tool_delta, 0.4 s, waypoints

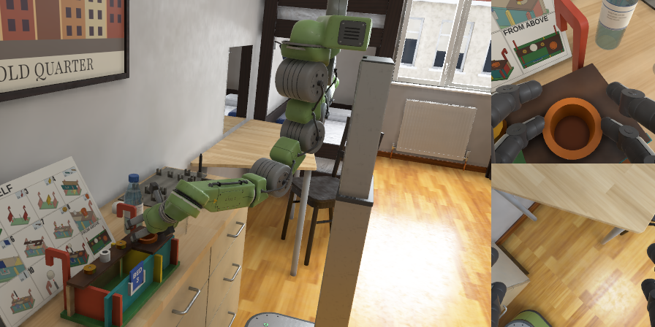R 348 461 2102, -25 90 36, 87 5 48, 126, tips 18 -74 147, 18 74 147, -18 74 147, -18 -74 147. L -225 563 1043, -51 65 56, 74 0 67, 56, tips 19 36 147, 18 -36 146, -18 -33 146, -18 33 147. Base. Camera 686, 3 32 95, 100 -9 0

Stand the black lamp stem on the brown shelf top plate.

R500500500t500500500i500500500m500500500r500500500 L499500501500500500514t500507500i500493500m500513496r500487496
